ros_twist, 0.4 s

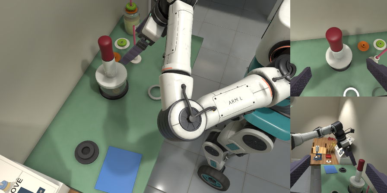R 373 -109 473, 0 99 -13, 100 0 -1, 128. L 477 314 301, 51 15 -85, 27 -96 0, 128. Base. Camera 125 742 897, 30 -42 -86, -82 -58 0

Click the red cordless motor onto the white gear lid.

finished: true
